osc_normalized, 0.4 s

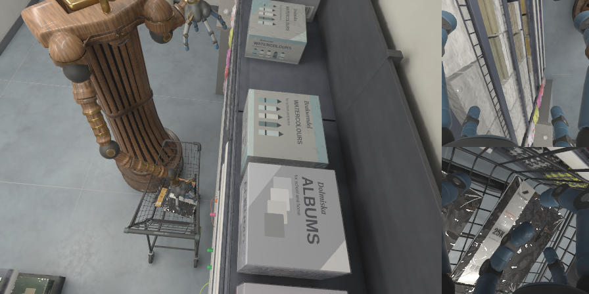R 665 -62 580, 44 10 -89, 43 -89 12, 158, tips 0 -90 179, 59 1 179, 0 87 179, 19 0 147. L 357 333 1571, 28 17 -94, -15 -96 -22, 195, tips 0 110 179, 110 0 179, 0 -110 179, -110 0 179. Camera 1233 -412 2462, -34 38 -86, 65 75 7

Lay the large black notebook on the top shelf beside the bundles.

[-0.022, -0.318, -0.027, 0.065, 0.215, 0.162, -0.59, 0.000, 0.000, 0.000, 0.000, 0.000, 0.000, 0.000, 0.000, 0.000, 0.000, 0.000, 0.000, 0.002, -0.005, 0.000, 0.000, 0.000, 0.000, -1.00, 0.000, 0.000, 0.000, 0.000, 0.000, 0.000, 0.000, 0.000, 0.000, 0.000, 0.000, 0.000]
